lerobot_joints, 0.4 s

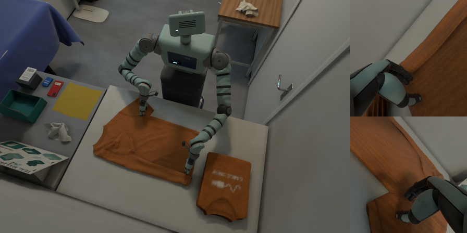R joints 23 40 -33 134 51 -114 91, 411 -172 24, 0 0 -100, 100 1 0, 34, tips 12 16 105, 17 61 105, 3 63 106. L joints 57 33 -31 65 50 -72 49, 690 224 25, 5 0 -100, -100 0 -5, 32, tips 13 -17 104, 17 -61 105, 4 -62 105. Torso joints 218. Base. Camera 950 214 1315, -40 -12 -91, -31 95 1
{"right_j1.pos": 23.2, "right_j2.pos": 40.1, "right_j3.pos": -32.7, "right_j4.pos": 133.8, "right_j5.pos": 51.4, "right_j6.pos": -114.1, "right_j7.pos": 91.1, "right_grip.pos": 42, "right_thumb_x.pos": 12.5, "right_thumb_y.pos": 15.6, "right_thumb_z.pos": 104.6, "right_index_x.pos": 17.5, "right_index_y.pos": 61.4, "right_index_z.pos": 105.2, "right_middle_x.pos": 3.3, "right_middle_y.pos": 62.5, "right_middle_z.pos": 105.5, "left_j1.pos": 57.0, "left_j2.pos": 32.5, "left_j3.pos": -30.7, "left_j4.pos": 65.4, "left_j5.pos": 49.8, "left_j6.pos": -71.6, "left_j7.pos": 49.5, "left_grip.pos": 40, "left_thumb_x.pos": 12.7, "left_thumb_y.pos": -16.7, "left_thumb_z.pos": 104.2, "left_index_x.pos": 17.5, "left_index_y.pos": -61.4, "left_index_z.pos": 105.1, "left_middle_x.pos": 3.6, "left_middle_y.pos": -61.5, "left_middle_z.pos": 105.3, "t1.pos": 218.3, "forward.pos": 0.0, "left.pos": 0.0, "turn_left.pos": 0.0}

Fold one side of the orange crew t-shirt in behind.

{"right_j1.pos": 24.9, "right_j2.pos": 41.6, "right_j3.pos": -26.9, "right_j4.pos": 137.1, "right_j5.pos": 61.6, "right_j6.pos": -121.8, "right_j7.pos": 93.7, "right_grip.pos": 50, "right_thumb_x.pos": 12.4, "right_thumb_y.pos": 12.6, "right_thumb_z.pos": 104.5, "right_index_x.pos": 17.5, "right_index_y.pos": 66.4, "right_index_z.pos": 105.2, "right_middle_x.pos": 3.3, "right_middle_y.pos": 66.9, "right_middle_z.pos": 105.5, "left_j1.pos": 54.1, "left_j2.pos": 36.0, "left_j3.pos": -28.1, "left_j4.pos": 77.9, "left_j5.pos": 54.3, "left_j6.pos": -82.1, "left_j7.pos": 55.7, "left_grip.pos": 51, "left_thumb_x.pos": 12.7, "left_thumb_y.pos": -12.8, "left_thumb_z.pos": 104.2, "left_index_x.pos": 17.4, "left_index_y.pos": -65.4, "left_index_z.pos": 105.0, "left_middle_x.pos": 3.6, "left_middle_y.pos": -65.3, "left_middle_z.pos": 105.2, "t1.pos": 218.5, "forward.pos": 0.3, "left.pos": 0.0, "turn_left.pos": 0.0}
